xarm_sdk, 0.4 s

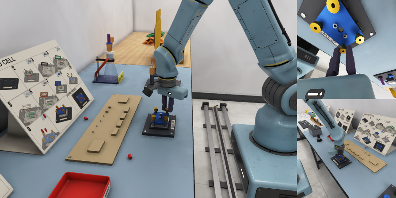R 435 -75 60, 1 0 -100, 88 -47 0, 15. Base. Camera 381 765 459, 13 -91 -40, -99 -14 1
arm.set_servo_cartesian([434.9, -75.0, 59.8, 179.8, -0.3, 62.0])
arm.set_gripper_position(172)
base.move(0.0, 0.0, 0.0)

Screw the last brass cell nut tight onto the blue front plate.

arm.set_servo_cartesian([429.8, -77.4, 58.7, 179.8, -0.4, 9.9])
arm.set_gripper_position(59)
base.move(0.0, -0.1, 0.0)
